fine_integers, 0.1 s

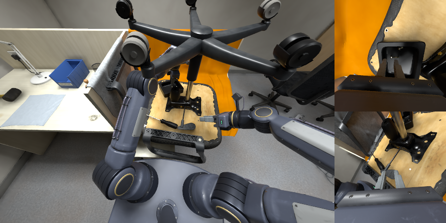R 351 -123 193, 32 70 -64, 59 -68 -44, 23. L 673 73 132, 15 10 -98, -91 -38 -17, 20. Base. Head 9 54. Camera 44 10 649, 57 9 -81, 15 -99 0
35105,-12308,19262,-22922,-6232,-7141,2300,67330,7274,13163,-24849,16407,-1009,1975,0,0,0,1510,9505

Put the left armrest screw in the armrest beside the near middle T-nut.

35112,-12326,19256,-22927,-6233,-7140,2300,67044,7217,14180,-21889,19978,-266,2038,16,2,0,1495,9506
